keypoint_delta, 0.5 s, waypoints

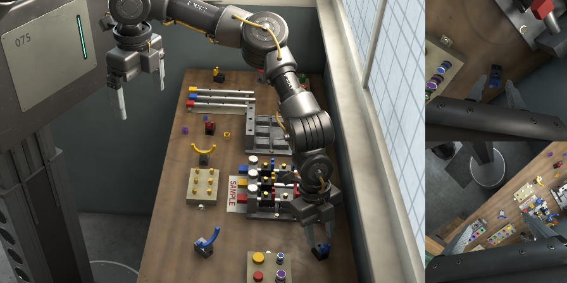R -144 559 824, 0 100 0, 53 0 85, 110. L 252 904 759, 19 97 -15, 89 -11 44, 42. Base. Camera 964, 0 63 78, 100 0 0

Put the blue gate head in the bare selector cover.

R500500500 L501536501500499500501500500 B500500500
